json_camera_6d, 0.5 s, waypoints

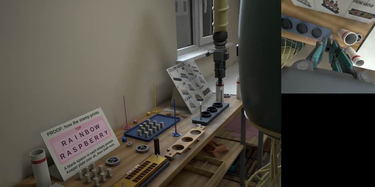R 479 -115 1568, 8 96 27, 60 -27 75, 17. Camera 558, -8 -96 -27
{"arm": {"position": [0.479, -0.115, 1.568], "rotation": [-0.796, -0.101, 0.596, 0.599, -0.267, 0.755], "gripper": 0.017}}

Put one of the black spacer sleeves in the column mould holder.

{"arm": {"position": [0.484, -0.102, 1.561], "rotation": [-0.796, -0.102, 0.596, 0.598, -0.277, 0.752], "gripper": 0.009}}
